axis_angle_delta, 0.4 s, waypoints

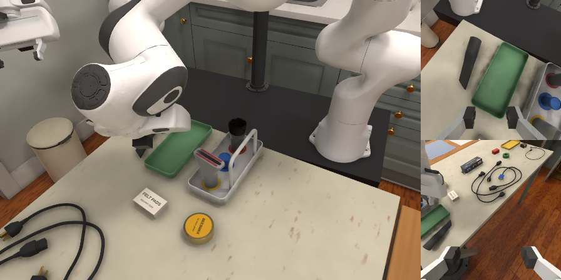R 477 -381 262, 59 51 -63, 62 -78 -6, 80. L 448 -40 128, -55 -18 -82, -41 91 8, 40. Camera 855 353 599, -63 -37 -69, -45 89 -6

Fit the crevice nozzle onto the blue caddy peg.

right position: 0.0 0.0 0.0; rotation: 0.60 0.37 0.71 0.1
left position: -2.8 -8.5 -5.8; rotation: -0.36 0.22 -0.91 15.9
